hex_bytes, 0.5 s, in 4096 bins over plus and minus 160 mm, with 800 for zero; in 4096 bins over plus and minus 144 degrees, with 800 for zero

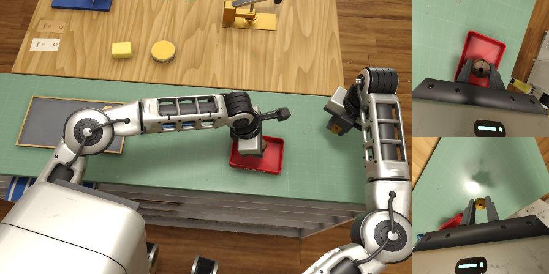R 336 747 346, 0 100 0, 82 0 -58, 23. L 138 779 306, 35 94 -2, -7 0 -100, 35. Base. Camera 843, 0 92 39, 100 0 0

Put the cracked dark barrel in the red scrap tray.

800800800800800800FFF78B80193B800800800FF2800800800
